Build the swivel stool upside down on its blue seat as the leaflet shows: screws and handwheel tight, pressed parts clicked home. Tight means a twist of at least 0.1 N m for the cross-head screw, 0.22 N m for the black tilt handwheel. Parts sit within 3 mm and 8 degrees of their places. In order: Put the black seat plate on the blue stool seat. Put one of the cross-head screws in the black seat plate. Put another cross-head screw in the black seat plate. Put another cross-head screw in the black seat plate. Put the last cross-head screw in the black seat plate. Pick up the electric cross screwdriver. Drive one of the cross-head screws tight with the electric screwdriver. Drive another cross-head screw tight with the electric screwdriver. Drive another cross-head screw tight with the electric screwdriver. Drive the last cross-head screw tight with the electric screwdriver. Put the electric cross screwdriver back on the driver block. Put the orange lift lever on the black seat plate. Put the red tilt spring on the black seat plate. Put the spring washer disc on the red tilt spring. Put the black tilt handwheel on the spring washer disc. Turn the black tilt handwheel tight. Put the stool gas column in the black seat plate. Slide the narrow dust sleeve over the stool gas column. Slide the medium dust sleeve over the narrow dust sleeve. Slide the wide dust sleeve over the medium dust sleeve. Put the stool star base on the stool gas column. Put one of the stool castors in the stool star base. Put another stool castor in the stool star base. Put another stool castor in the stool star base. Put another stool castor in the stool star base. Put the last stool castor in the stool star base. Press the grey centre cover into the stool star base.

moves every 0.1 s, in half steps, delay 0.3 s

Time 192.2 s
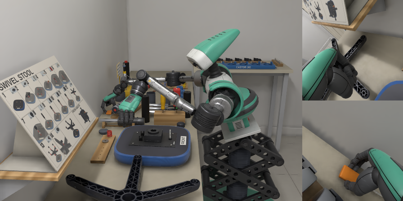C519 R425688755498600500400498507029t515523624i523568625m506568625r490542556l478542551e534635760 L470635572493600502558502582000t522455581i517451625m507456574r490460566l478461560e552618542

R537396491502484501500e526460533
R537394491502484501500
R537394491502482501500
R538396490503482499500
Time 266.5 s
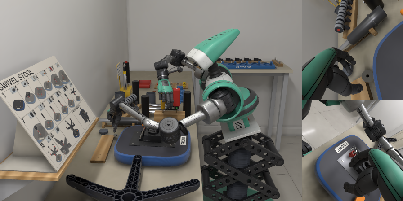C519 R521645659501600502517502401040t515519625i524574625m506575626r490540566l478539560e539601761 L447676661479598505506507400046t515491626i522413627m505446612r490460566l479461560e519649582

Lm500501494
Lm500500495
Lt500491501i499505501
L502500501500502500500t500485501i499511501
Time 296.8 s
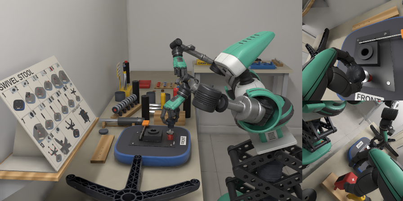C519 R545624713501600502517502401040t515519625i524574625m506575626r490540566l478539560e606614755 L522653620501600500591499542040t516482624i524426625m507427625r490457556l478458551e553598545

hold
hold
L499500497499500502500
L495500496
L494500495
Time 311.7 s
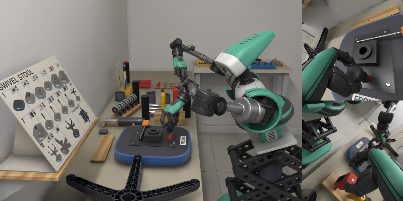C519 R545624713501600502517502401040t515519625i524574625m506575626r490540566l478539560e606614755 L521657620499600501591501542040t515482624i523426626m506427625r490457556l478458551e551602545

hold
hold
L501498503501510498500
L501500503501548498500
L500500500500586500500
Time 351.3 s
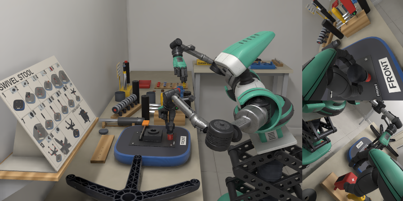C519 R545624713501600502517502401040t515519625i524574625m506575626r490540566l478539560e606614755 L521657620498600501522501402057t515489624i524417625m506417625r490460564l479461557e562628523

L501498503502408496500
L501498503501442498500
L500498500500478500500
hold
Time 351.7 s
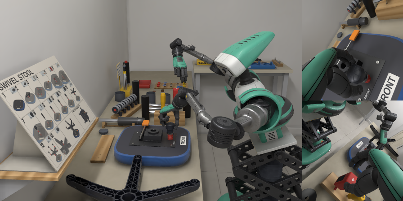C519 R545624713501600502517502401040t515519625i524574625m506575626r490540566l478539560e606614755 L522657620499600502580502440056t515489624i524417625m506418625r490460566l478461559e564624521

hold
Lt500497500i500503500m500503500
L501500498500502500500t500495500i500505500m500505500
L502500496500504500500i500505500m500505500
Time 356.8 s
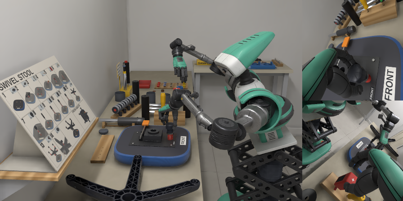C519 R545624713501600502517502401040t515519625i524574625m506575626r490540566l478539560e606614755 L522657620499600502560502420057t515489624i523417625m506417625r490461564l478461559e565624520

hold
hold
L500498500t500497500i500503500m500502500
L502498501500502500500t500495500i500505500m500505500
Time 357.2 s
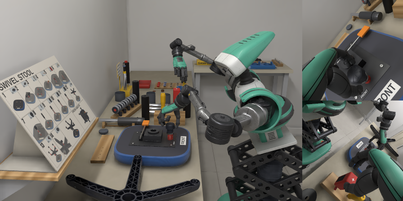C519 R545624713501600502517502401040t515519625i524574625m506575626r490540566l478539560e606614755 L521657620498600503589503454057t515489624i523417625m506417625r490460566l479461559e562621523

L504498502500504500500t500495500i500505500
L504500500500506500500t500495500i500505500m500505500
L503500499500512500500t500496500i500505500m500505500
L501500498499542502500t500496500i500505500
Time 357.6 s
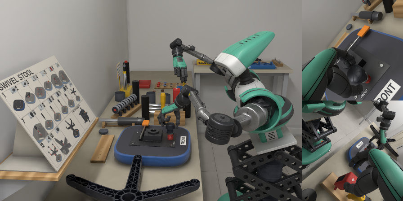C519 R545624713501600502517502401040t515519625i524574625m506575626r490540566l478539560e606614755 L522657620498600503588503453052t515487624i523420625m506419625r490460566l479461559e562621523

L500500500498576504500t500497500i500499500m500504500
L499500497498594504500t500496500i500502500m500502500
L499500497498598504500t500486497i499508498m500506498r500500498l500500499
L498500499501598503500t501476494i499515497m500512496r500500497l501500497
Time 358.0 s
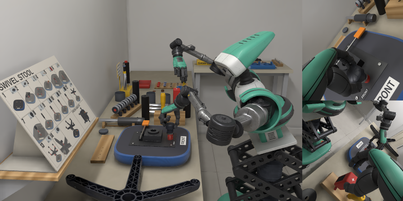C519 R545624713501600502517502401040t515519625i524574625m506575626r490540566l478539560e606614755 L522657620498600502580503440043t515482624i524424625m506424625r490460566l479461559e564622522

L500500500501598503500t501474493i499516497m500514496
L500500500498598504500t501473493i499517497m500515496r500500497
L502500501498598504500r500500497l501500498
L502500501498598504500l500500498
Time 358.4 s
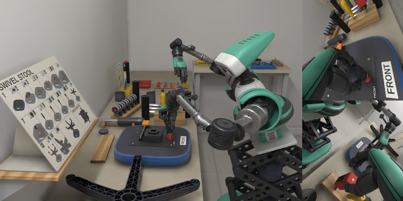C519 R545624713501600502517502401040t515519625i524574625m506575626r490540566l478539560e606614755 L522657620498600501522502402040t516479624i524424625m506425625r490460564l479461558e564626522

L502500501498598504500t503473492r500500497l500500498
L503502499498598504500i498515497l500500498
L503502499498598504500r499500497l500499498
L503502499498598504500
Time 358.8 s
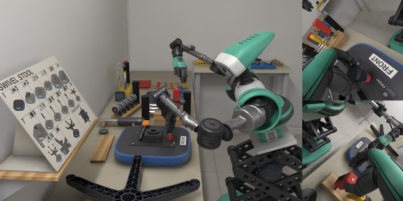C519 R545624713501600502517502401040t515519625i524574625m506575626r490540566l478539560e606614755 L522657620498600502451501413039t514479624i524425625m506426625r491460561l479461555e554630533

L503502499498590504500
L503502499498556504500t504471492m500512496r500499499l500499499
L501502498498522504500
hold
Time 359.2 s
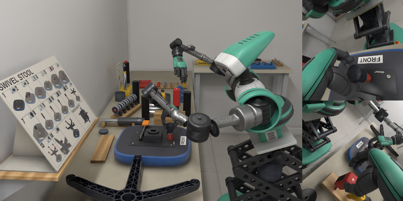C519 R545624713501600502517502401040t515519625i524574625m506575626r490540566l478539560e606614755 L522657620498600503406499467039t514480624i524426625m506427625r490460558l479460553e545631550

Lt503470491r500499499l500499499
L500500500500500500500
hold
Lr500498499
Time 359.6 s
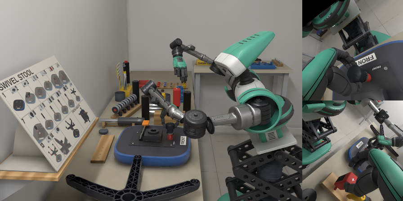C519 R545624713501600502517502401040t515519625i524574625m506575626r490540566l478539560e606614755 L522657620498600503400499493039t515481625i524426625m505427625r490459557l478459552e544630556

hold
L500498500500500500500
hold
hold
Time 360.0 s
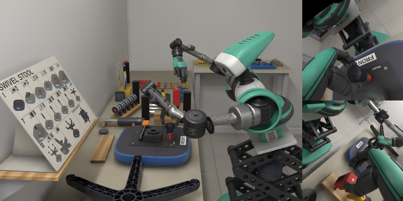C519 R545624713501600502517502401040t515519625i524574625m506575626r490540566l478539560e606614755 L522657620499600503400499493039t516481624i524426625m505427625r490458556l478458551e544630556

hold
L503500499t502472492i498513497
L503502499499496502500t501486498i499506499m500505499
L502502496499486502500t501500500i500499500m500499500e503490484
L502502496500454500500t500501500e513480455
L499502497501422498500t501501500i500498500m500498500
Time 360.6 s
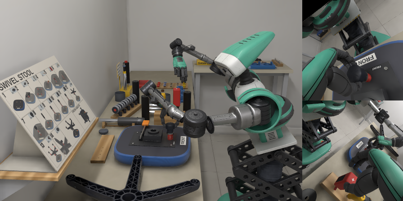C519 R545624713501600502517502401040t515519625i524574625m506575626r490540566l478539560e606614755 L522657620499600503400499493039t516481624i524426625m505427625r490457556l478458551e544629556

L499500497501406498500t501501500i500498500m500498500e532500420
L499500497502400496500t501502500i500496500m500497500
L499498497502400496500t500507499i500492500m500492500r500501502l500501501
L499496497504402497500t500506500i500494500m501492500r500502506l501502505
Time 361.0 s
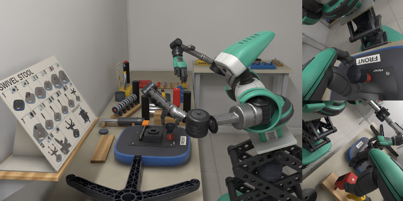C519 R545624713501600502517502401040t515519625i524574625m506575626r490540566l478539560e606614755 L522657620498600502407499463043t515483625i524424625m505425625r490457556l478458551e546627548

L501496498504402497500i500497500m501496500r500502505l500502504
L501498498504400497500t500501500l501502504
L500498500504402497500r500502503l501501504
L502498501504404497500r500502503l501500504
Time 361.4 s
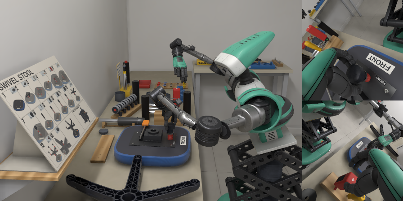C519 R545624713501600502517502401040t515519625i524574625m506575626r490540566l478539560e606614755 L522657620498600502455500411056t515488624i524417625m506418625r490458558l478459552e555628532

L502498501502404496500r500501503e526476475
L502498501502404496500
L502498501502402496500r500499501l500500501
L502500501504408497500r500499501
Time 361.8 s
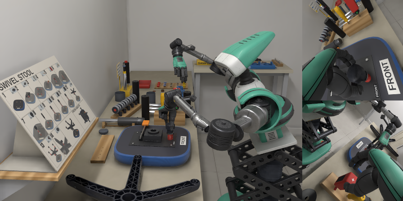C519 R545624713501600502517502401040t515519625i524574625m506575626r490540566l478539560e606614755 L522657620498600502526502404057t516489624i524417625m506417625r490461563l479461558e564626521

L499498502503442499500r500499501
Lr500500501
L500500500498496499500
L501500498
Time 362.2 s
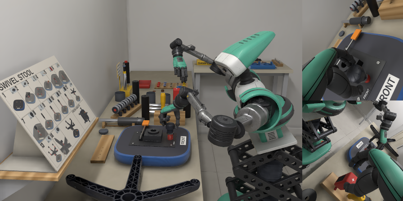C519 R545624713501600502517502401040t515519625i524574625m506575626r490540566l478539560e606614755 L522657620498600503583503444057t516489624i524417625m506417625r490460565l479461560e564622522

hold
Lt499497500i500503500m500503500
L500500500500502500500t499495500i500505500m500505500
L500500500500504500500i500505500m500505500
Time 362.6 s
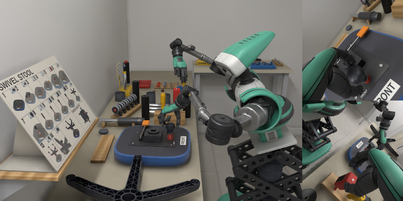C519 R545624713501600502517502401040t515519625i524574625m506575626r490540566l478539560e606614755 L522657620498600502588503452057t516489624i524417625m506417625r490460566l479461560e562622523

L500498500500506500500t500495500i500505500m500505500
L500498500500512500500t500496500i500505500m500505500
L501500498500544500500t500496500i500505500m500505500
L501500498499578502500t500501500i500502500m500505500
L501500498500594504500t500496500i499503500m500502500
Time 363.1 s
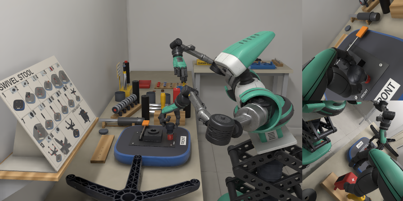C519 R545624713501600502517502401040t515519625i524574625m506575626r490540566l478539560e606614755 L522657620498600502586503450047t515484624i524423625m506423625r490460566l479461560e562622523

L500500500500596504500t501485498i499508499m500507498r500499498l500500498
L500500500498596504500t502474494i499513497m500512496r500500497
L500500500498598504500t502473493i499515497m500514495l501500497
L500500500498598504500t502472492i498517496m499516495r500500497l501499497
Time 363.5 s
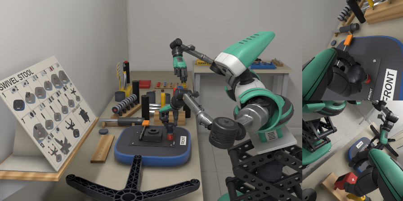C519 R545624713501600502517502401040t515519625i524574625m506575626r490540566l478539560e606614755 L522657620498600502553503415043t515483624i524424626m506426626r490460566l479461560e565624520

L503500499501598503500r500500497
L503502499501598503500l500500498
L503502499498598504500r500500497l500500498
L502502501497598505500
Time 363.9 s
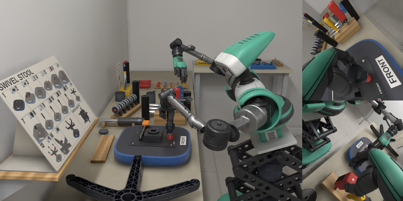C519 R545624713501600502517502401040t515519625i524574625m506575626r490540566l478539560e606614755 L522657620498600502484502401039t515480624i524425625m506426625r491460563l479461557e559629527

L502502501497598505500m501515495r499499497l500499498
L503502499498598504500
L503502499498592504500l500499498
L501502498498558504500
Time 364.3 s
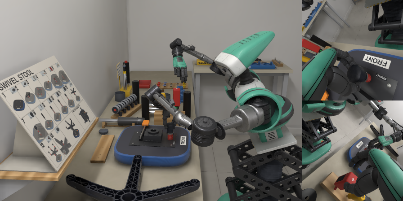C519 R545624713501600502517502401040t515519625i524574625m506575626r490540566l478539560e606614755 L522657620498600503422501437039t514480624i523425625m505427625r491460559l479460554e549631542

Lt503470492m500513496r500499499l500499498
hold
hold
L500500500500500500500i499514497r500499499
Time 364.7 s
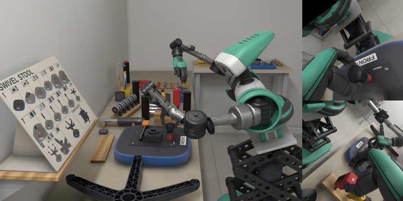C519 R545624713501600502517502401040t515519625i524574625m506575626r490540566l478539560e606614755 L522657620499600504400500493039t515481624i523426625m506428625r490459557l478459552e544630556

hold
hold
L501500498
L500500500500500500500
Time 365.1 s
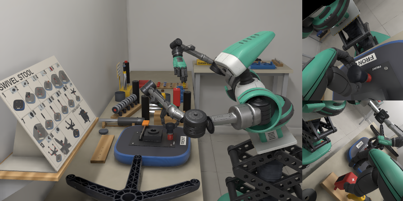C519 R545624713501600502517502401040t515519625i524574625m506575626r490540566l478539560e606614755 L522657620500600504400500494039t515481624i524427625m506428625r490458556l478458551e544630557

hold
hold
hold
Lt503471492m499512496r500499500
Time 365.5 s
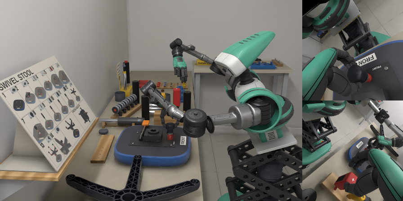C519 R545624713501600502517502401040t515519625i524574625m506575626r490540566l478539560e606614755 L522657620500600504400500494039t515481624i524427625m506428625r490458556l478458551e544629557

L501502498499498502500t501486497i499507499m500506498
L500502496498488504500t500501500i500499500m501500500r500501500e503486484
L499502497499456502500m500499500r500501500e512476457
L499502497501422498500t501502500i500498500m500499500
L497500496502404496500t501502500i500498500m500498500e533500418
L497500496502400496500t501503500i500497500m500497500
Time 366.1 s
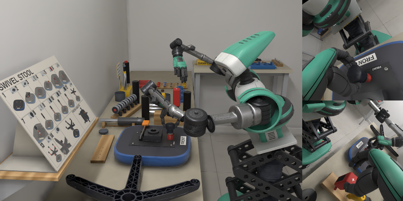C519 R545624713501600502517502401040t515519625i524574625m506575626r490540566l478539560e606614755 L522657620498600503401499487042t514483624i524426625m507427625r490458556l478458551e544628555

L498498499502400496500t501507500i500491500m500493500r500502502l500501501
L498498499503402495500t500505500i499491500m500493500r500501506l501502505
L499496497504402495500t500503500i499495500r500501505l500502504
L501496498504402497500i499501500m500499500l501502504
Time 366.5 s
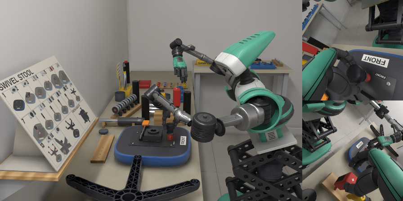C519 R545624713501600502517502401040t515519625i524574625m506575626r490540566l478539560e606614755 L522658620498600502432500427048t515485624i525422625m507422625r490458556l478458551e550627540

L503496499504402497500t500499500r500500502l500501504
L502496501504402497500r500500502
L502498501502404496500r500500502l500499503e529472472
L504498502503404495500r500500502l501500502
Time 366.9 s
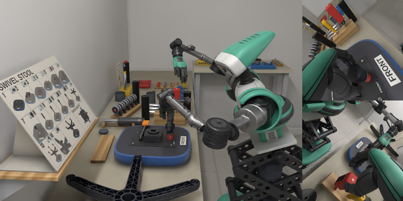C519 R545624713501600502517502401040t515519625i524574625m506575626r490540566l478539560e606614755 L522658620499600502497502400058t515490624i524416625m507417625r490460561l478461555e560627526

L504498502503402495500r500500502
L502500501502408496500r500500502
L499498502501442498500r500500502
L499498502500478500500
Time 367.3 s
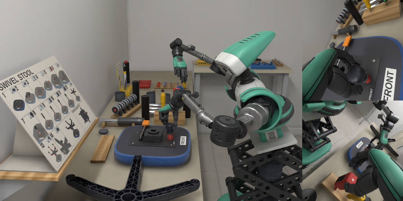C519 R545624713501600502517502401040t515519625i524574625m506575626r490540566l478539560e607614755 L522657620499600503564503423056t515489624i523417625m507417625r490460564l479461559e566622520

hold
hold
Lt500497500i500503500m500503500
L502500496498502499500t500495500i500505500m500505500
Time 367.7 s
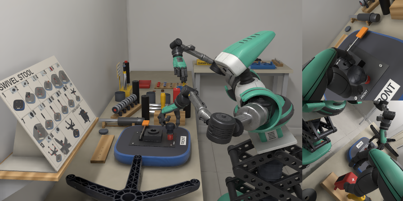C519 R545624713501600502517502401040t515519625i524574625m506575626r490540566l478539560e607614755 L522657620498600504587504450056t515489624i523417625m507417625r490460566l479461560e563620522

L503500495498504499500m500505500
L503500495500506500500t500496500i500505500m500505500
L501500498500512500500t500496500i500505500m500505500
L500500500499544502500t500496500i501500500m500505500
L501500498499578502500t500496500i500499500m500499500
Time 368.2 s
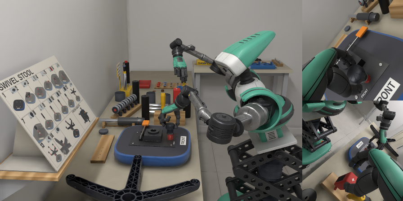C519 R545624713501600502517502401040t515519625i524574625m506575626r490540566l478539560e607614755 L522657620498600503586503449048t515485624i523422625m506422625r490460566l479461560e563620522

L501498498500594504500t500496500i500499500m500499500
L501500498500598504500t500495499i499504500m500504499
L500500500500598504500t501485497i499511499m500511497r500500497l500500498
L500500500500598504500t502476493i499516497m500516495
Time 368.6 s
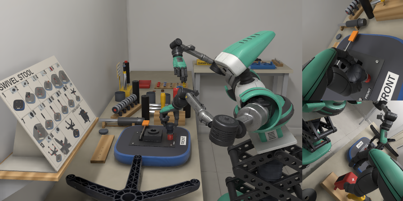C519 R545624713501600502517502401040t515519625i524574625m506575626r490540566l478539560e607614755 L522657619499600502566502425043t515481625i524421625m506424626r490460566l479461560e566622520

L502500501498598504500t502475492i499516497m500516495l501500497
L503500499498598504500t503474492i499516497m500517495r500500497l501499497
L504500500498598504500
L504502500498598504500r500500497l500500498
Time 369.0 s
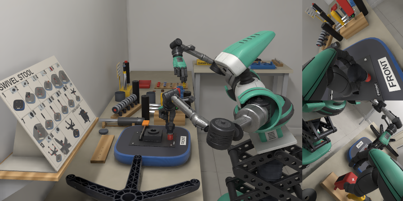C519 R545624713501600502517502401040t515519625i524574625m506575626r490540566l478539560e607614755 L522657619498600503500503400040t515478624i524422625m506424625r490460564l479461558e562626523

L505502498498598504500r500500497l500500498
L504502497498598504500
L502502496496600505500t506472492i499513498m500515496r500499497l500499498
L502502496496594505500
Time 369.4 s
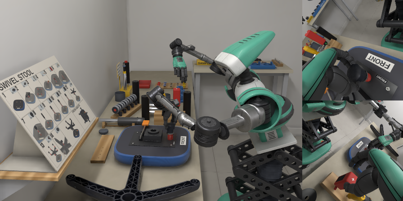C519 R545624713501600502517502401040t515519625i524574625m506575626r490540566l478539560e607614755 L521657620498600504434501425039t513478624i524424625m506425625r491460561l479460555e552630537

L502502496496558503500
L501502494496522503500t503472492m500513496r499499498l500499498
hold
Lt501471491r499499499
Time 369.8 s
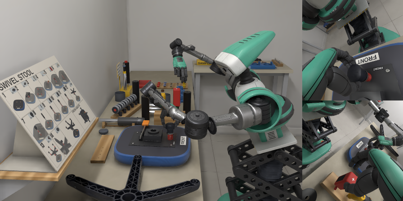C519 R545624713501600502517502401040t515519625i524574625m506575626r490540566l478539560e607614755 L521657621499600505401500486039t515479624i524424625m506426625r491459558l479460553e544629554

L501500498500500500500
hold
hold
hold
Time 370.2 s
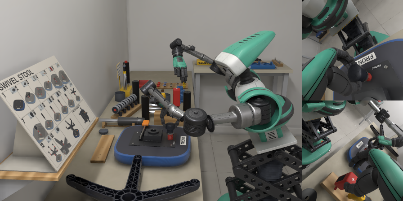C519 R545624713501600502517502401040t515519625i524574625m506575626r490540566l478539560e607614755 L521657621499600505400499496039t517479624i523424625m505427625r490458556l478459551e544628556

L500498500500500500500
hold
Lt499471491r500499499l500499500
L503500499
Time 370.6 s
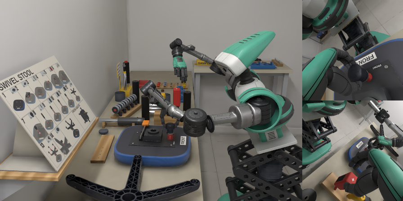C519 R545624713501600502517502401040t515519625i524574625m506575626r490540566l478539560e607614755 L521657621500600505400500496039t517479624i524424625m506427625r490458556l478459551e544628557

Lt499473492m500512496
L502500496499498502500t499486497i499506499m500506498
L502502492496496503500t501500500i500499500m500499500r500501500l500501500e503488490
L502504492495472502500t500501500e508472469
L499502493496434498500t501501500i501498500m500498500e517478442
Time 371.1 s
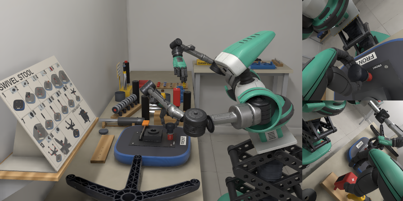C519 R545624713501600502517502401040t515519625i524574625m506575626r490540566l478539560e607614755 L521657621500600506400500496039t517479624i524424625m506427625r490457556l478458551e544629557

L498502495500410496500t502501500i500497500m500498500
L497500496502402496500t502502500i500496500m500497500
L497498496502400496500t500508500i500493500m500493500r500501502l501500501
L499496497502400496500t498507500i500496500m501493500r500501506l501502505
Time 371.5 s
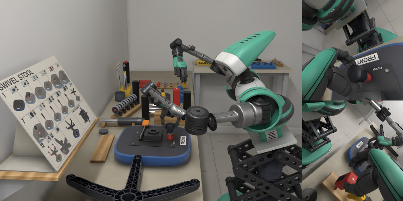C519 R545624713501600502517502401040t515519625i524574625m506575626r490540566l478539560e607614755 L522657620498600503404499473043t516482624i524423625m506424625r490458556l478459551e545625550

L501496498502402496500t498505500i500499500m501495500r500501505l501501504
L501496498502402496500m501500500e553488432
L499498497504400497500t499500500r500500505l501502503
L500498500504402497500l501502503
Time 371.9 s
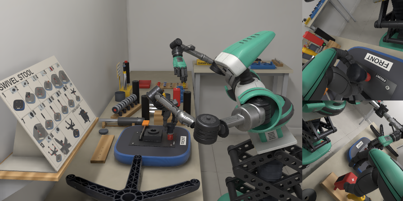C519 R545624713501600502517502401040t515519625i524574625m506575626r490540566l478539560e607614755 L521658620498600503446501416056t517488625i524416625m506418626r490459558l478459552e554627534

L502498501503404495500r500500504
L502498501503404495500e520476481
L504498502502402496500r500500501l500499501
L504498502502402496500
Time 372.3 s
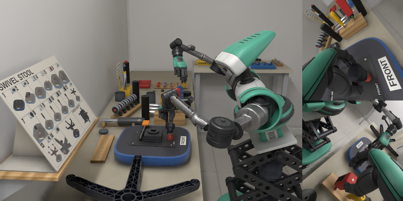C519 R545624713501600502517502401040t515519625i524574625m506575626r490540566l478539560e607614755 L521658620498600503515503401057t515489624i524417625m507417626r490460564l479462557e564624522

L501496503502428496500
L500498500501466498500l500499501
Ll500500501
hold
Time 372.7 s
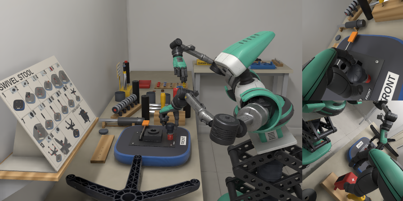C519 R545624713501600502517502401040t515519625i524574625m506575626r490540566l478539560e606614755 L522657620499600503577503436056t515489624i524417625m507417626r490460566l479461559e565620520

L500500500
L500500500499526502500
L500500500498566504500e520506481
L499500497500592504500
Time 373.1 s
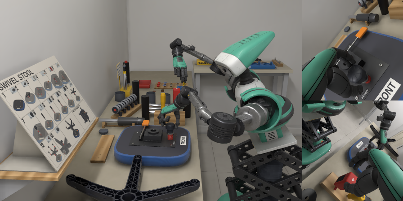C519 R545624713501600502517502401040t515519625i524574625m506575626r490540566l478539560e606614755 L521657620498600504586503448056t515489624i524417625m507417626r490460566l479461560e564619522

L497498496500598504500
L497500501500580504500
L498498504501544503500
L500498500502514501500
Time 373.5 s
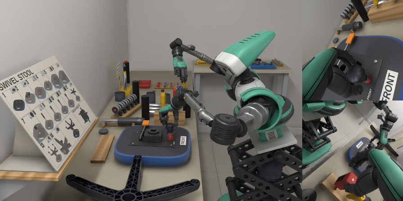C519 R545624713501600502517502401040t515519625i524574625m506575626r490540566l478539560e607613755 L522657620499600503558503419056t515489624i524417625m507417626r490460566l479461560e566621519

hold
hold
L502500501t500495500i500505500m500505500
L504500500500502500500
